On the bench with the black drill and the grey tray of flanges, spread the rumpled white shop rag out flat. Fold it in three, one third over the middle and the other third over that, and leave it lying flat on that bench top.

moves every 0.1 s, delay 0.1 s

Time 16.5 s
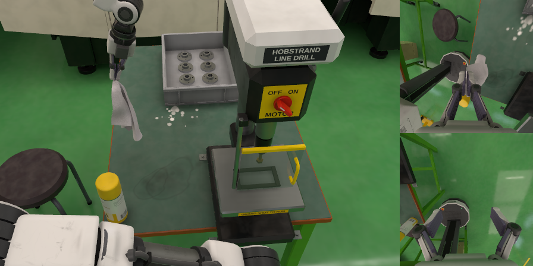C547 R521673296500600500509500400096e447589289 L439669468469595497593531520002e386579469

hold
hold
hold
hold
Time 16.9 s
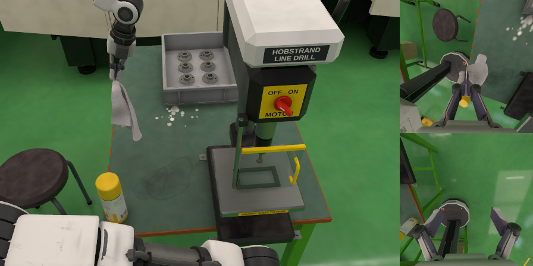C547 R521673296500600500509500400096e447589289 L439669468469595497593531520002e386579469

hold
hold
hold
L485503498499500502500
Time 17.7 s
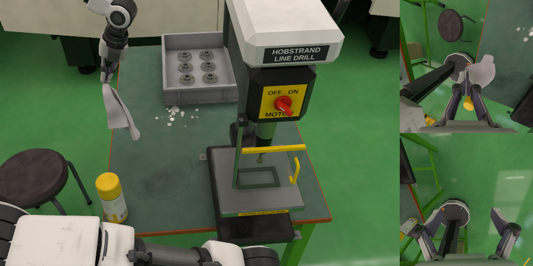C547 R521673296500600500509500400096e447589289 L430671467463593496591537519002e380582475

L442535494498500521500
L450546494499500516500
L461554495
L472560496500500501500
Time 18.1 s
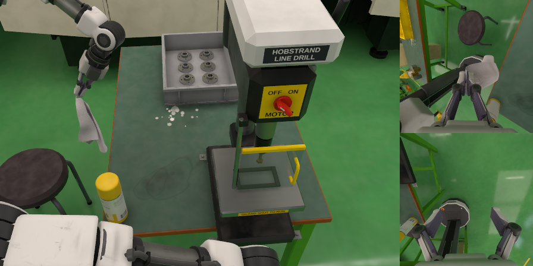C547 R521673296500600500509500400096e447589289 L409685465443582494580557518002e375598487

L482560498500500498500
L494560498501500496500
L505558499501500493500
L514556500501501492500
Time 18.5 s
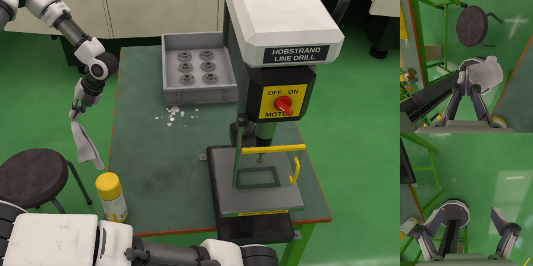C547 R520672296500600500509500400096e447589289 L401709464443582494580557518002e378612492

L519552501501500490500
L526542503501500487500
L534529505501500484500
L543518507502500481500
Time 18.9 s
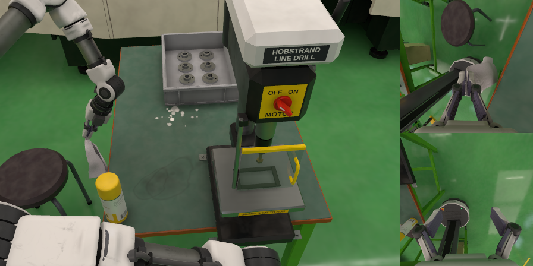C547 R521673296500600500509500400096e447589289 L410732465454589495587546518002e401614483

L548510508502499480500
L552506509502499481500
L553503509501500483500
L554501510501500488500
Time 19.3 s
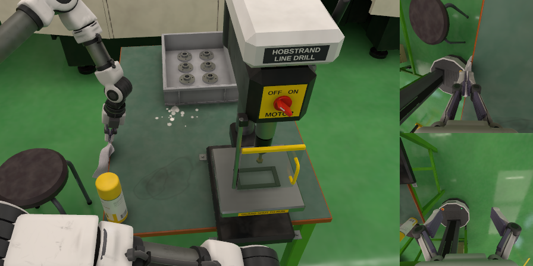C547 R521673296500600500509500400096e447589289 L426737468473596497594527519002e407613480

L554499510501500493500
L555497510501500496500
L555496509
L554495508500499500500
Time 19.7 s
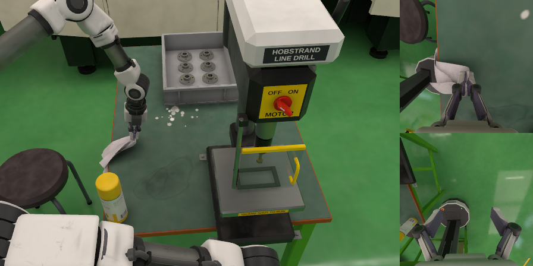C547 R521673296500600500509500400096e447589289 L447738473483599499597517519002e419614470

L553495508500499505500
L550495506499500511500
L545495504498500516500
L535495501498500515500
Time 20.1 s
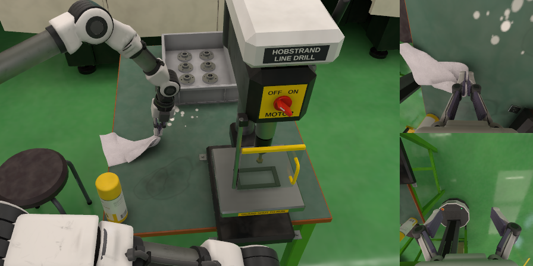C547 R521673296500600500509500400096e447589289 L467737476476597498595524520002e433623457

L525496499499500512500
L512497499
hold
hold
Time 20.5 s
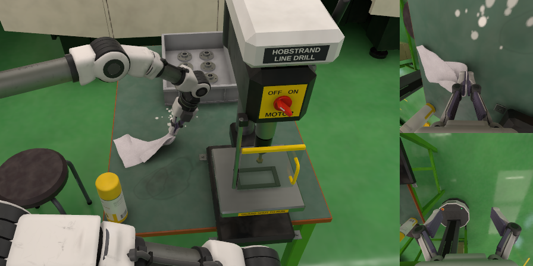C547 R521673296500600500509500400096e447588289 L479736476460592496590540519002e441643449

hold
L498498499500500501500
hold
hold
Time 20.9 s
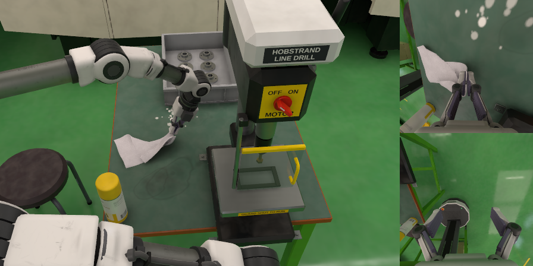C547 R521673296500600500509500400096e447589289 L479736477460592496590540519002e441643449

hold
hold
hold
L497497499
hold
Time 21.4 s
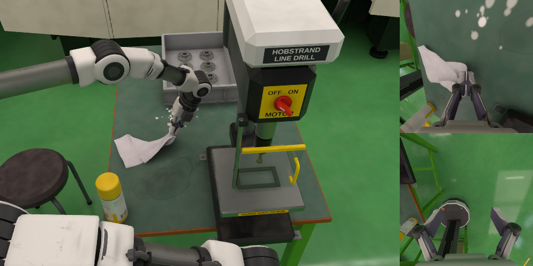C547 R521673296500600500509500400096e447589289 L479736477459591496589541519002e441644448

hold
L498499499
hold
hold
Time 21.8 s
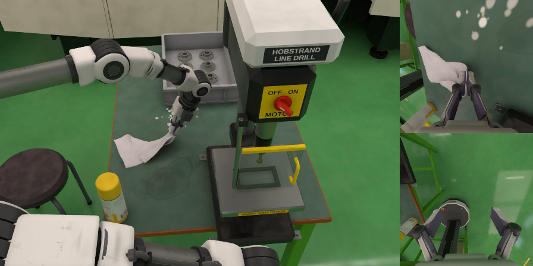C547 R521673296500600500509500400096e447589289 L479736477459591496589541519002e441643449

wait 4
L498498499500500500537
hold
hold
hold
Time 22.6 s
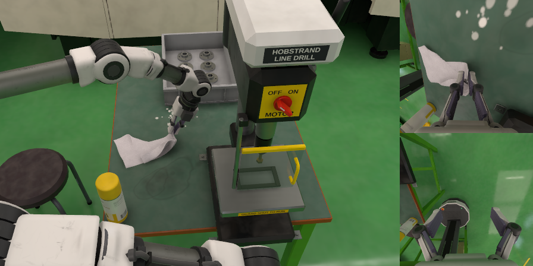C547 R521673296500600500509500400096e447589289 L479736477459591496589541519018e441643449

hold
L504491499501499498500
L510482500501499495500
L505476498501502492500
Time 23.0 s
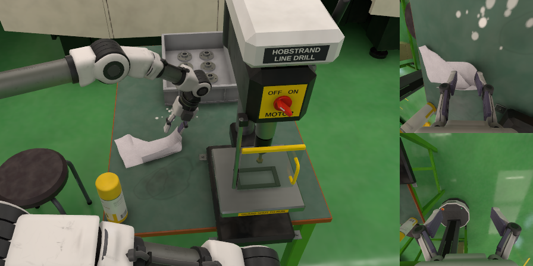C547 R521673296500600500509500400096e447589289 L479735477460592496590540519039e441643449

L492477495500506491500
L474479490499510489500
L460482487499514488500
L449483484498517487500
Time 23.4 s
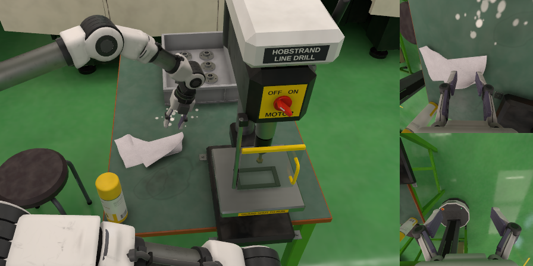C547 R521673296500600500509500400096e447589289 L478727476471596499595529513039e437624452

L445484482498518487500
L448485482498517488500
L453486483498516489500
L461489486498513491500
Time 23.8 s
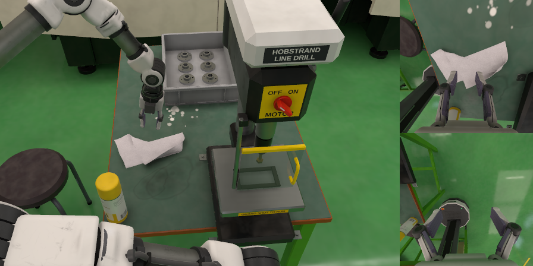C547 R521673296500600500509500400096e447589289 L456720468491600501599509487039e413600469

L469492490498510493500
L479495494499506496500
L490497497
hold
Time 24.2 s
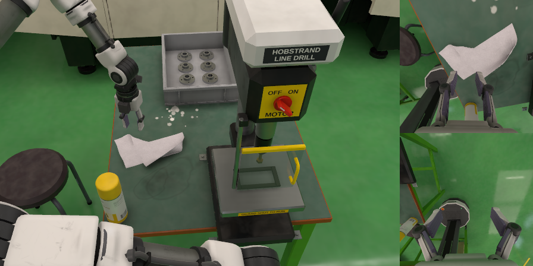C547 R521673296500600500509500400096e447589289 L446718465501600500597499476039e400600478

hold
hold
hold
hold
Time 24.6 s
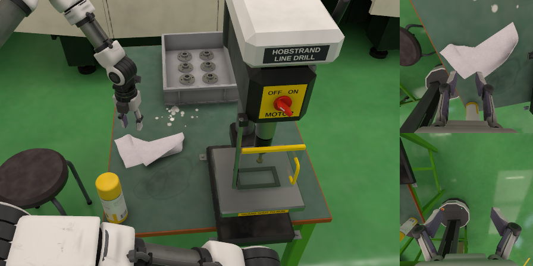C547 R521673296500600500509500400096e447589289 L446718465500600500597500475039e400600478

hold
L499500499
hold
hold
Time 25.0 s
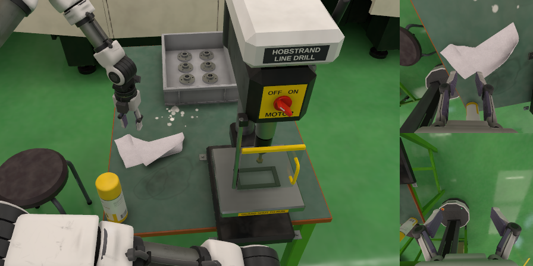C547 R521673296500600500509500400096e447589289 L446718465500600500597500475039e400600478

hold
L496505499500508500540
L493513498500516500540
L490521496501524500540
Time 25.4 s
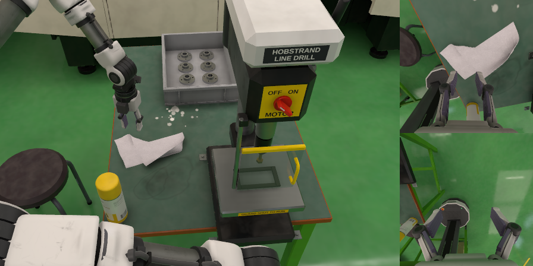C547 R521673296500600500509500400096e447589289 L445719465500600500596500472040e400600478

L489526495501530499536
L487530494500535500500
L487532495500537500500
L487530495500534500500
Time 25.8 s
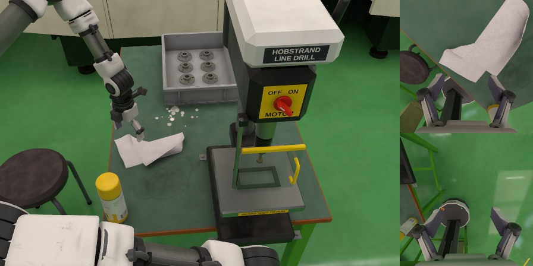C547 R521673296500600500509500400096e447589289 L442729464500600500579500438089e405606478

L489527495500530499500
L491524496500521499500
L494522497500513500500
L497520498500506500500
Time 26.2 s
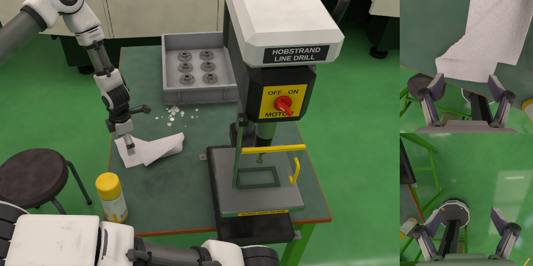C547 R521673296500600500509500400096e447589289 L438742462500600500546500411089e413615476

L499518499
L499511499
hold
hold
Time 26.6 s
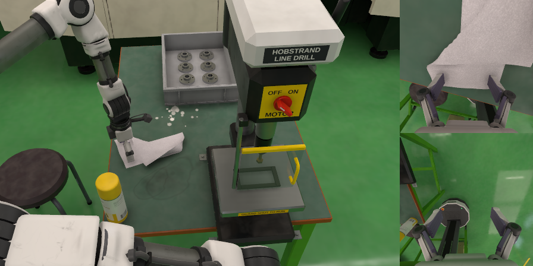C547 R521673296500600500509500400096e447589289 L437748462500600500542500409089e417618474

hold
hold
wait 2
L500499499
hold
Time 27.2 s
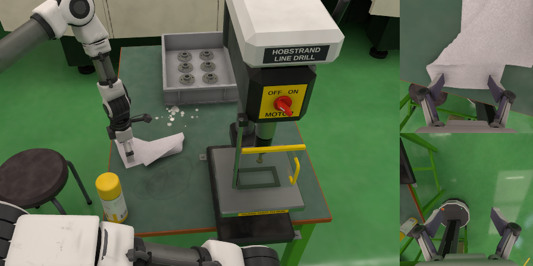C547 R521673296500600500509500400096e447589289 L437748462500600500543500410088e417618474

hold
L498499498
hold
L498501499
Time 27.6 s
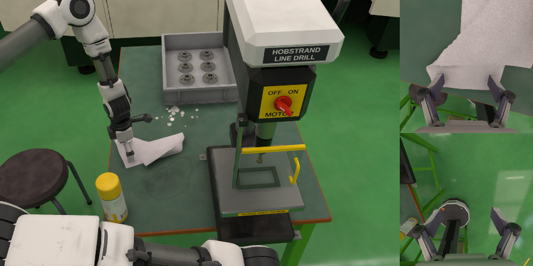C547 R521673296500600500509500400096e447589289 L438748462500600500543500410088e417618474

L499503499
L499504499
L499503499501500500497
hold
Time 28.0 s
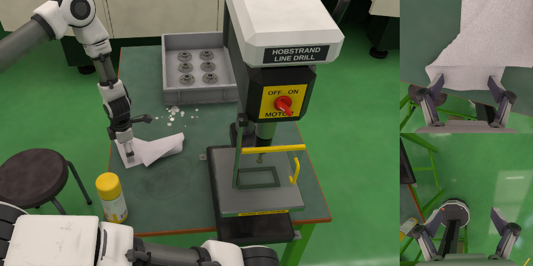C547 R521673296500600500509500400096e447589289 L438749462500600500543500410090e418619474

L498502499500500500496
L498503499500500500490
L498503500500500500505
L498505500500500500506
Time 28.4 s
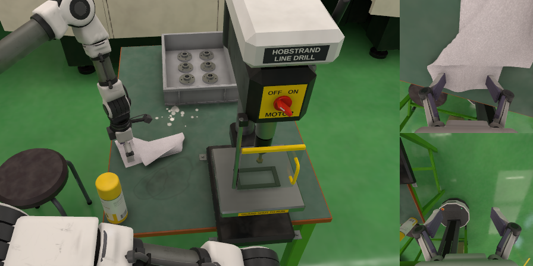C547 R521673296500600500509500400096e447589289 L438748462501600501543500409080e417618474

hold
L499501499
hold
hold
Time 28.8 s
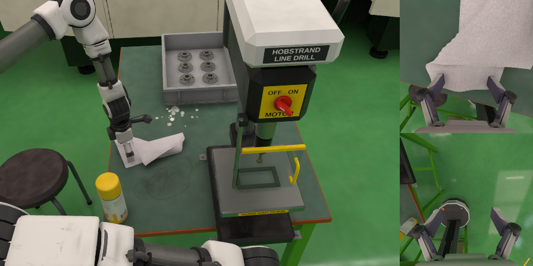C547 R521673296500600500509500400096e447589289 L438749462501600501542500409089e417619474

hold
L502502500
L510501502
L517501504
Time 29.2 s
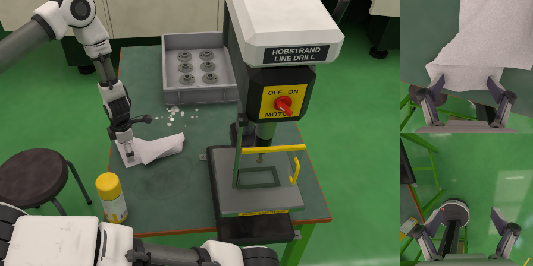C547 R521673296500600500509500400096e447589289 L439749462501600501543500410088e419619473

L520501504
L517501503500496500500
L510501501500487500500
L503501500500474500500
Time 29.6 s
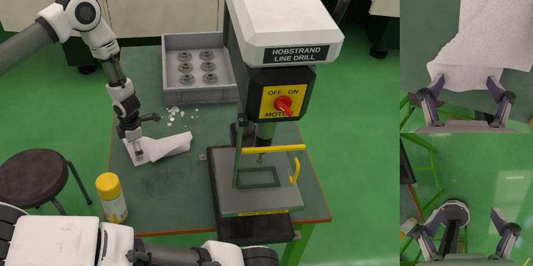C547 R521673296500600500509500400096e447589289 L445748464500600501546500411088e422619469

L499501499500461499500
L498500499500452499500
L498501499499448500500
L498501499499448500500
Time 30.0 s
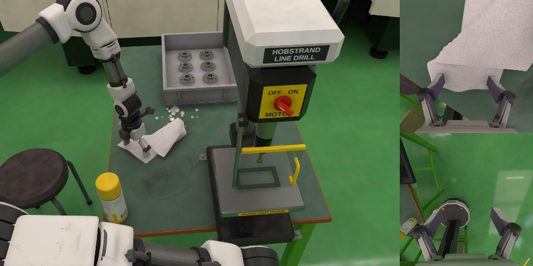C547 R521673296500600500509500400096e447589289 L446748464500600501584500447088e423619469

L498501499500447500500
L497500498500448500500
L497501498500448500500
L498501498500447500500
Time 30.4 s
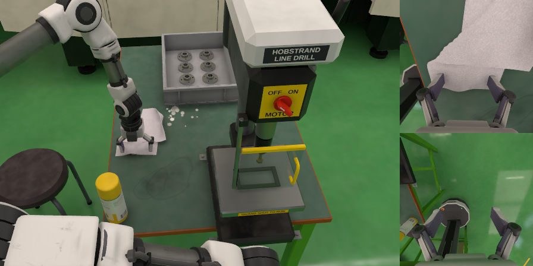C547 R521673296500600500509500400096e447589289 L446748464500600500598500522088e422619469

L498501499500447500500
L498501499500448500500
L497501499500447500500
L497500498500447500500
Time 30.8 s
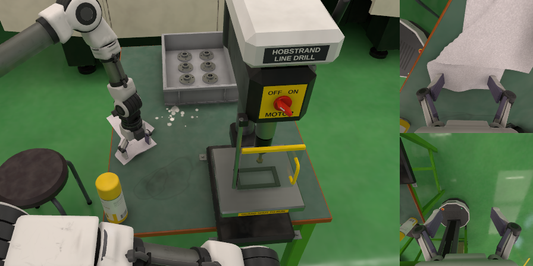C547 R521673296500600500509500400096e447589289 L446748464500600501559499580089e423619469

L497500498499448500500
L498501498499452499500
L498501499500461499500
L492501499500473500500
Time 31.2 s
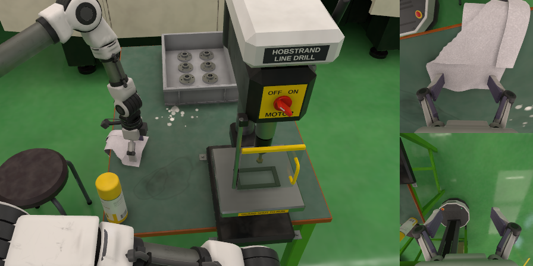C547 R521673296500600500509500400096e447589289 L446748464501600501506499600089e423619469

L481501499500486500500
L472501499
L468501500
L468501500
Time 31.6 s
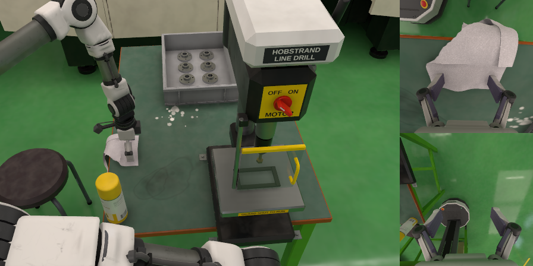C547 R521673296500600500509500400096e447589289 L440748464501600501489499599088e419619473

L468501500
L473501500
L484501500
hold
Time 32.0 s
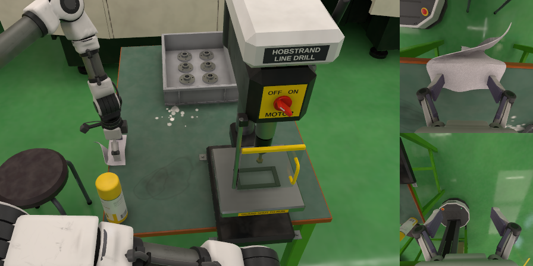C547 R521673296500600500509500400096e447589289 L429748465501600501489499599088e408620482

hold
hold
hold
L498501499
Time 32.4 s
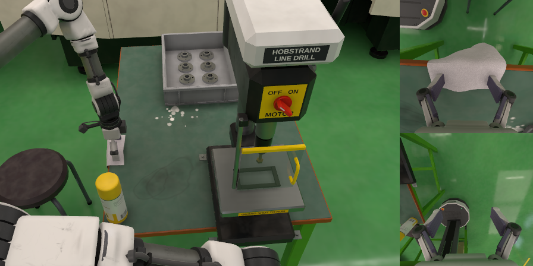C547 R521673296500600500509500400096e447589289 L429748465500600501489499599089e406620483

hold
L502501499
L508501500
L518501501
